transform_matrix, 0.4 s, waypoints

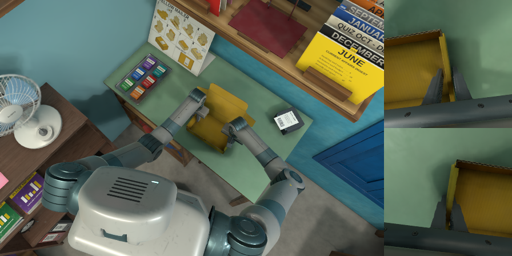R 553 -194 19, 1 -1 -100, 30 95 0, 8. L 628 31 30, 0 1 -100, 32 95 0, 23. Base. Camera 90 -107 1369, 33 10 -94, 30 -96 0
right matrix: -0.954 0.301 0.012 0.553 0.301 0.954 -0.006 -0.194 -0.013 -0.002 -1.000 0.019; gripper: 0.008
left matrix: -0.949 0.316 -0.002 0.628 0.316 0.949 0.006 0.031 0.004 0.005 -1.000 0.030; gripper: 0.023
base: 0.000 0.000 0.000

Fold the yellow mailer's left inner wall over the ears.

right matrix: -0.954 0.300 0.004 0.552 0.300 0.954 -0.004 -0.193 -0.005 -0.003 -1.000 0.015; gripper: 0.000
left matrix: -0.952 0.308 -0.003 0.625 0.307 0.952 0.007 0.030 0.005 0.005 -1.000 0.090
